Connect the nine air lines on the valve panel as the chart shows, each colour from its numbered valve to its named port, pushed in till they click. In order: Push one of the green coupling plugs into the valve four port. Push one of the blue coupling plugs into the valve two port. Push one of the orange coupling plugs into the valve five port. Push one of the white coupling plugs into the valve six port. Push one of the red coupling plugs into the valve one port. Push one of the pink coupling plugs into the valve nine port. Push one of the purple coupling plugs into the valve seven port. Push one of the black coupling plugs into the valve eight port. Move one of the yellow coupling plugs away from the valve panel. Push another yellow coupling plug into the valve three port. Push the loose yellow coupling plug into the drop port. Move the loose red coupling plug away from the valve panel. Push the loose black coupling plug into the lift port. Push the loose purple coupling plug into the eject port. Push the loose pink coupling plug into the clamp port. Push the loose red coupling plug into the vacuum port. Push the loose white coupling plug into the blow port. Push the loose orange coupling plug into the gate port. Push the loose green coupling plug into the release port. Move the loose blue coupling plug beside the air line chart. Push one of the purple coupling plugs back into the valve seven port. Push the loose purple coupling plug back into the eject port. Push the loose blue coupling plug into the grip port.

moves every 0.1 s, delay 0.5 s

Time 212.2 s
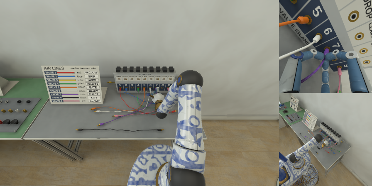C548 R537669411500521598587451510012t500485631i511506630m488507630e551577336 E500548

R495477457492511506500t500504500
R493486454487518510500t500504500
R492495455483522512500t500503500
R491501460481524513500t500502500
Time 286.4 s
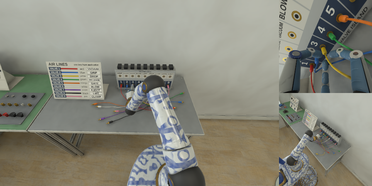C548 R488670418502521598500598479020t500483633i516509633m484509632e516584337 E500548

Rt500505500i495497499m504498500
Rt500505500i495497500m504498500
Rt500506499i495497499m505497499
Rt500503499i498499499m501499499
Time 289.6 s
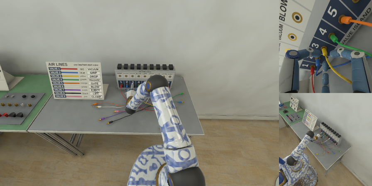C548 R488668419502521598500598479030t500478633i520512633m480511633e520584338 E500548

R521497475493485474500
R522500479493485473500e506473479
R522502481493484472500
R521502481493483473500
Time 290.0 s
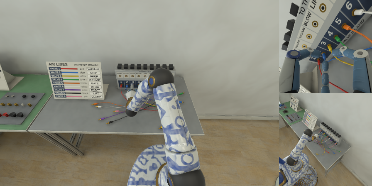C548 R490658406499523597508597477031t500479632i524513633m481511633e521572333 E500548

R522502481494482474500
R522501482495481476500
R522501482495479478500
R522501482495477479500
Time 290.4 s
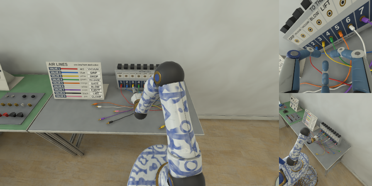C548 R498657396489534593547585475027t500479632i519511632m481511633e525559324 E500548

R522501482495476479500
R521500483495476480500
R521500483496475481500
R521501483496475481500
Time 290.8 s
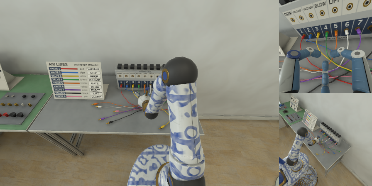C548 R507658388480547586580559487027t500479632i519511632m481511633e529551316 E500548

R521501483497474482500
R521500484498473484500
R521501484499472487500e516497492
R521501484500470488500
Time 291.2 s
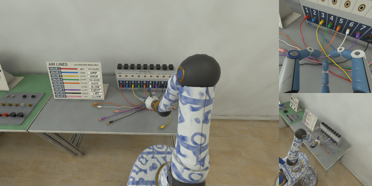C548 R515658380468560573594533514027t500479632i519511632m481511633e537545309 E500548

R520502483500470489500
R521502483500470489500
R520502483500470490500
R520502484501470490500
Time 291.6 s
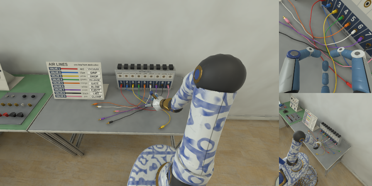C548 R524659372460571558587510548027t500479632i519511632m481511633e545541302 E500548

R520502484503470492500
R520503483504469494500
R521504483505469496500
R520505483506469497500
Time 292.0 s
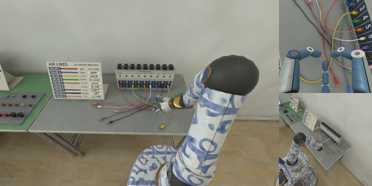C548 R532660364452578540560496580027t500479632i519511632m481511633e550541300 E500548

R520505483506469498500
R519505484506469498500
R518507484506470498500
R517509486506474498500
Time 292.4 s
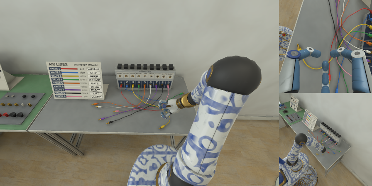C548 R541661357448582522519487597027t500479632i519511632m481511633e553542302 E500548

R512513489504481499500
R507516494502489499500
R502512497501495500500
hold
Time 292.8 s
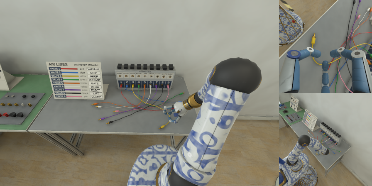C548 R549663349445583505475477594027t500479632i519511632m481511633e558545305 E500548

R500500500
R500499501500500499500
hold
R500500500
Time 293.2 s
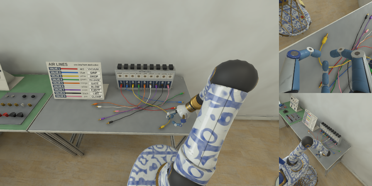C548 R554669345446584496453473584027t500479632i519511632m481511633e562549309 E500548

hold
hold
R494504498500494500500
R489508496500488500500
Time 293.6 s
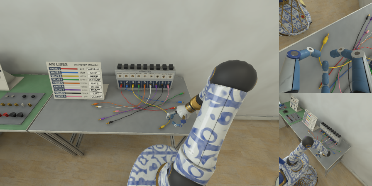C548 R554669345446584496452473584027t500479632i519511632m481511633e562549310 E500548

R485511495500485500500
R484511495500484501500e498508510
R484511494500483500500e498508511
R484512494500483500500e495508512
R485514495500485500500e489510515
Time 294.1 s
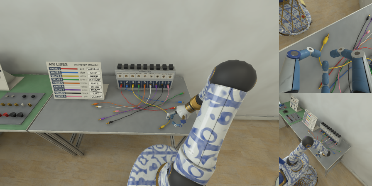C548 R553670345446584495450473582027t500479632i519511632m481511633e562550310 E500548

R487517495500487500500e487513517
R491518497500492500500e491512515
R496516498
R499510499
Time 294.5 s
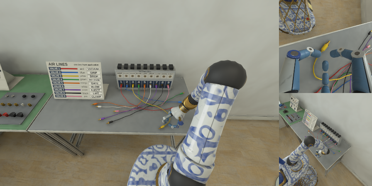C548 R546675342448584483432473568027t500479632i519511632m481511633e560553315 E500548

hold
hold
Rt500501500i498499500m502498500
Rt500507500i493496500m504497500
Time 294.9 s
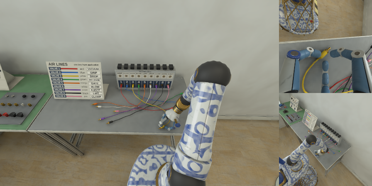C548 R541681340452584473421472555027t500479632i519511632m481511633e557557321 E500548

R499501500t500509500i496498500
Rt500504500i496498500m504497500
Rt500503500i496498500m504498500
Rt500499500i498499499m502499499
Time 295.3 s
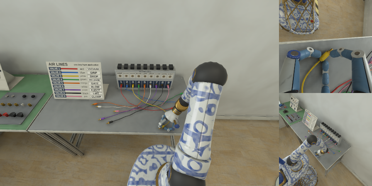C548 R541684340453584473421473555027t500479632i519511632m482511633e556559323 E500548

Rt500502498i496498497m504498497
R500500500
Rt500504497i496498498m504497497
Rt500505497m504496497
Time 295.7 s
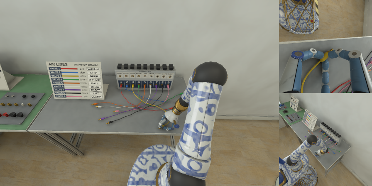C548 R541684340453584473421473555016t500486632i514508632m485509633e556559323 E500548

R500500500m505495497
hold
Ri499499500
Rm504494496
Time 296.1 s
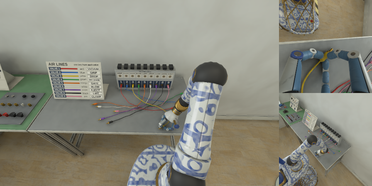C548 R541684340452584473421473555012t500486632i511506631m487508632e557559323 E500548

hold
hold
hold
hold
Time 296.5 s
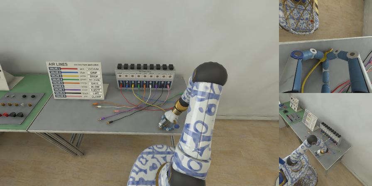C548 R541684340452584473421473555011t500486632i510506630m488508632e557559323 E500548

Ri500499501m504494496
R503495502t500507495i497498500m506492494
R508484504i497497500m507492494
R510472509500504499500t500508495
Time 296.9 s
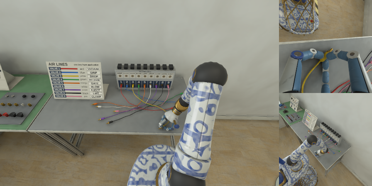C548 R541684340452584473421473555011t500486632i510506630m487508632e557559323 E500548

R508462516500511497500
R504461520500517494500t500509493i496497497m509491492
R498465521501522493500t500510493i495496497m510490491
R493470521501524493500t500511492i494495496m511490490
R491473520501524494500i495496497m511489490
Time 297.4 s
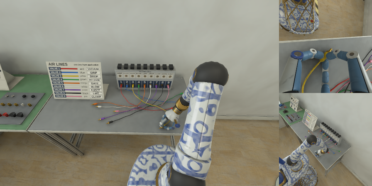C548 R542681340452584473421472555010t500486632i509505631m487507632e556557321 E500548

R491474520502524495500t500510492i497498499m510490491
R491474520504525495500t500511491i497498499m511489489
R491474520504525496500t500510492i499499501m509490491
R491475519505525497500t500509493i501500502m508490492
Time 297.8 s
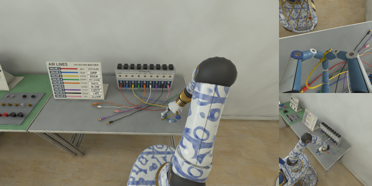C548 R544666348454587485433477571010t500486632i509504630m487507632e551548312 E500548

R492476519506524498500i502501503m507491492
R492478519506524499500m508490492
R491481520507525500500
R491486520508525501500t500510492i500500502m509490491
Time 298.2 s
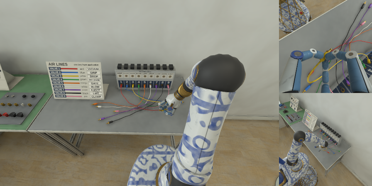C548 R540655357459591504461479590009t500486632i508503629m487507632e545541301 E500548

R492491519508524502500t500511491i498498500m510489490
R492495519508524503500t500512491i497497499m511488489
R491498520509524504500
R490499520510523505500t500511491i497498499
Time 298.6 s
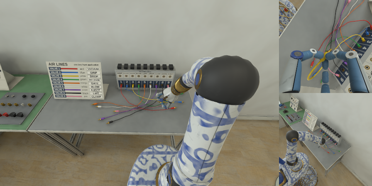C548 R537645366467591523494473596009t500486632i509504630m487507632e541536291 E500548

R492500517508520505500
R495500511506514503500
R496499508505509503500i498498500e506500502
R496499507504508503500t500508493i501500501m508492492e509501503
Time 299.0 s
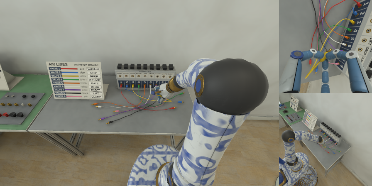C548 R534640375477587543528463589010t500486632i509504631m487507632e538534286 E500548

R497499508504508503500e505501503
R496499508504508503500t500509493e496501504
R495500509504510505500t500510492m508491492
R495500512505512506500
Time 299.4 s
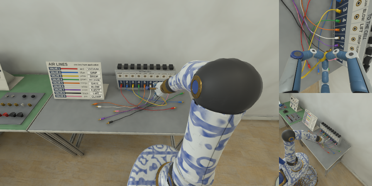C548 R531640382486580558554457573010t500486632i509504631m487507632e537534287 E500548

R495499515507514506500i499499501m509490491
R495501521508516507500t500511491i498498500m510489490
R494504530509518509500t500512490i497497499m511489489
R495510540507515507500t500512491
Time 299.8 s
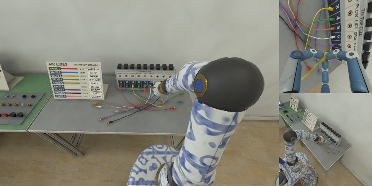C548 R530640386489576564564456563010t500486632i509504631m487507632e538535288 E500548

R497514544505509504500i497498499
R500512539503504502500m511488489
R501507531
R501502519
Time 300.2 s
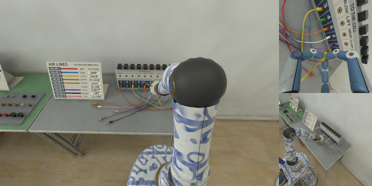C548 R527641392495570571578459546010t500486632i509504631m487507632e526537292 E500548

hold
R500500501t500511491i499499500
Rt500508493i500500501m508491492
hold
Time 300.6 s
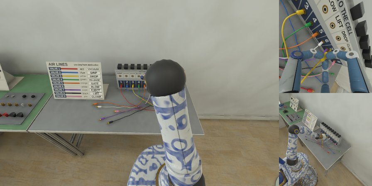C548 R526645408501565576587462531010t500486632i509504631m487507632e516546305 E500548

R499499506t500509493
R498498513501499500500
R499499516
R500499516500499500500
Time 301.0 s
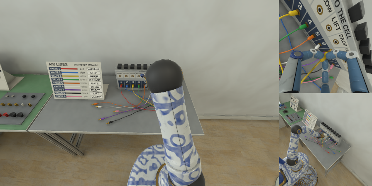C548 R526646413501565576587462531010t500486632i509504631m487507632e517548308 E500548

R500499513500499500500
R500499511
R500499508
R500497507501500500500
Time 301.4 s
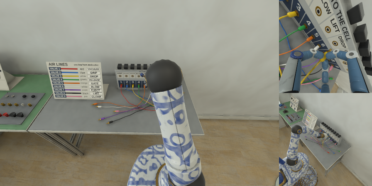C548 R526646416501564577587461531010t500486632i509504631m487507632e517549310 E500548

R500497506t500510493i500499501m509491492
R500499507501500500500t500510492i499498500m510490491
Rt500511492i497497498m511490490
R501500504i496497498m512490490
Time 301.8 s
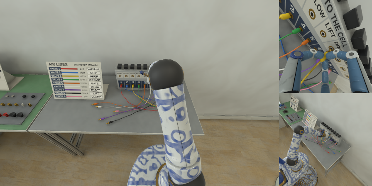C548 R526646422500564577586461532010t500486632i509504631m487507632e519551313 E500548

hold
hold
R500500502
Rt500510493i497498498m510492492
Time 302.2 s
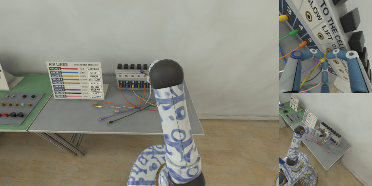C548 R526645424500564577586461532010t500486632i510504632m486506632e520552315 E500548

R500500501t500504497i499499499m504496497
R500500499t500499500i501500500m500500501
R500502496505500500500i501501500m499500500
R500503493512500501500t500498500i502501500m498501500
R499503491516501500500t500498499i503502500m498501499
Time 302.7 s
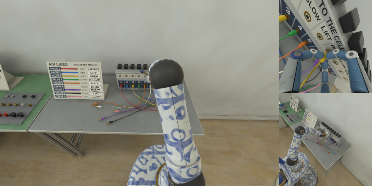C548 R526645424500563577586461532010t500486632i510504632m486506632e520552315 E500548

R500502491517501500500t500497499m498501499
R500502491517501500500t500498500i503502500
R501503491517502500500t500499501i503503501m500501501e471522505
R501503491518502499500i503503501
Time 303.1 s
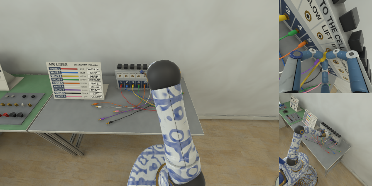C548 R525645423500560580586460530013t500485632i510504632m485507632e518552314 E500548

R500503492517501499500
R501502494512501500500
R501501497506501500500
hold
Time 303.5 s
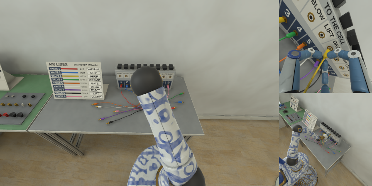C548 R525646420500540592587455519018t500482632i513506632m483508631e506557314 E500548

Rm500501500
Rt500502500i499499500m502500500
Rt500505500i496498500m504498500
Rm504498500
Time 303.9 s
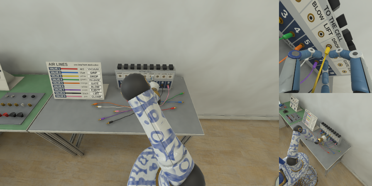C548 R525646417502522598587452509020t500482632i516509632m484509632e498566317 E500548

Rt500504500i496498500m504498500
Rt500504500i496498500m504498500
Rt500504500i496498500m504497500
Rt500504500i496498500m504497500
Rt500504500i496497500m504497500
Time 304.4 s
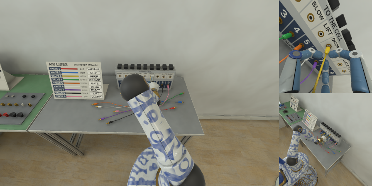C548 R525646417502521598587451508017t500484632i515508633m485508633e497567317 E500548

Rt500504500i496497500m505497500
R500499500t500505500i495497500m505497500
Rt500500499i495497499m501499499
Ri494497498
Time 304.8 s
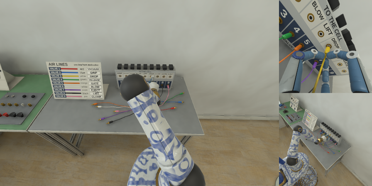C548 R525646417502521598587451508006t500489632i510506633m490506633e497567317 E500548

Rt500505496i495497495m506496495
Rt500515490i484491484m518490484
Rt500522482i476486471m527485471
Rt500524478i472484465m529483465
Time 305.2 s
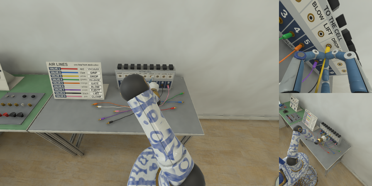C548 R525646417502521598587451508001t500491634i507504634m492505634e497567317 E500548

Rt500523479i473484466m529483466
hold
Rt500522480
R500500503
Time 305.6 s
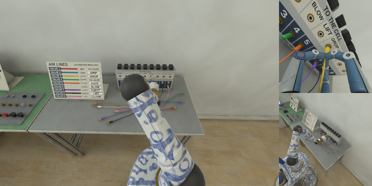C548 R525646417502521598587451508000t500492633i505503633m492505633e497567317 E500548

R500500506
R501500508m529483467
R501499510
R500499512
R500499513
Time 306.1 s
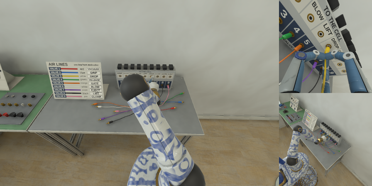C548 R525646417502521598587451508000t500493632i505503633m493505632e497567317 E500548

R500500514m528482468
R500500515t500522482m528482469
R500500513t500522481
hold
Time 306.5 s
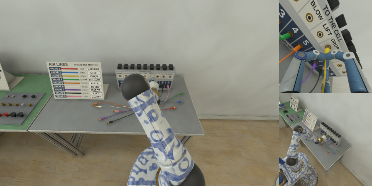C548 R526646420503521598587451508000t500493631i505503633m493505632e498567318 E500548

hold
Rt500522482i473484467
hold
hold
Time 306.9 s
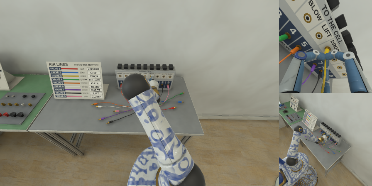C548 R526645422503521598587451508000t500493631i505503632m493505631e498568320 E500548

R500500507t500516487i478487476m523486477
R500500502t500502496i494497491m507495492
R500500500t500488501i510506500m492504500
R500500499t500486503i514509502m488507502
R500500497t500485504i515510503m487508503
R500499495t500494502i508505502m492505503
R500492490t500499500i502501501m498501501e498493491
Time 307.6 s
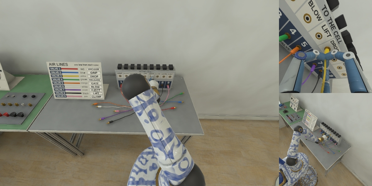C548 R526645422503521598587451508000t500493631i505503632m493505631e498567319 E500548

R500482484
R501474473499502501500
R503471463497505503500
R510480461491510507500
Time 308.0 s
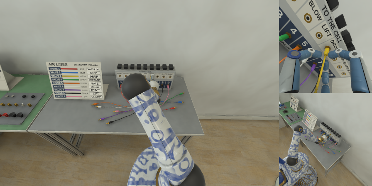C548 R526645420503521598587451508023t500479633i517510632m483510632e498567318 E500548

R517493465485515511500e517466461
R522504472482520513500e512476468
R522510477481522513500
R521512481481523512500
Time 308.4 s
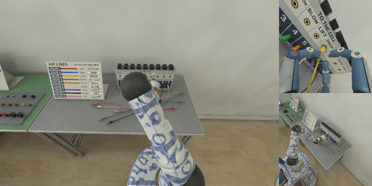C548 R526639413503521598587452508028t500478633i519511633m481511633e499559311 E500548

R521513482481525510500
R519515483482526509500
R517515484483526509500e429550498
R517514485485526508500e436560508
